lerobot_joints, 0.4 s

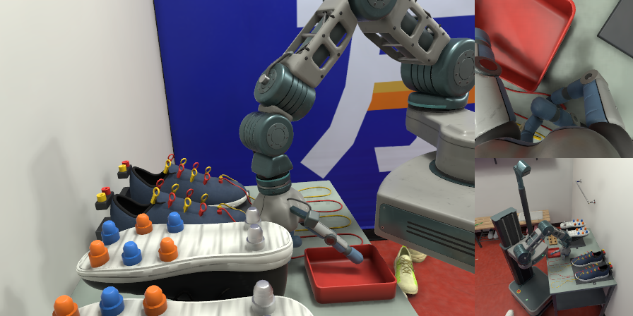R joints 40 -114 49 96 -6 41 44, 270 276 -1, -10 -7 -99, 83 54 -12, 83, tips 0 -126 136, 7 0 129, 0 -24 98, -7 0 129. Torso joints 572. Base. Camera -122 708 433, 72 -60 -34, -66 -75 -7
{"j1.pos": 40.4, "j2.pos": -113.9, "j3.pos": 48.5, "j4.pos": 96.1, "j5.pos": -6.0, "j6.pos": 40.5, "j7.pos": 44.3, "grip.pos": 52, "thumb_x.pos": 0.0, "thumb_y.pos": -126.0, "thumb_z.pos": 136.0, "index_x.pos": 7.1, "index_y.pos": 0.0, "index_z.pos": 129.0, "middle_x.pos": 0.0, "middle_y.pos": -23.7, "middle_z.pos": 98.4, "ring_x.pos": -7.5, "ring_y.pos": 0.0, "ring_z.pos": 129.1, "t1.pos": 572.2, "forward.pos": 0.0, "left.pos": 0.0, "turn_left.pos": 0.0}

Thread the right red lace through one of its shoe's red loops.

{"j1.pos": 38.0, "j2.pos": -109.4, "j3.pos": 42.6, "j4.pos": 92.4, "j5.pos": -5.2, "j6.pos": 50.5, "j7.pos": 38.6, "grip.pos": 52, "thumb_x.pos": 0.0, "thumb_y.pos": -126.1, "thumb_z.pos": 135.9, "index_x.pos": 0.8, "index_y.pos": 0.0, "index_z.pos": 123.8, "middle_x.pos": 0.0, "middle_y.pos": -23.6, "middle_z.pos": 98.5, "ring_x.pos": -0.7, "ring_y.pos": 0.0, "ring_z.pos": 123.0, "t1.pos": 572.0, "forward.pos": 0.0, "left.pos": 0.0, "turn_left.pos": 0.0}
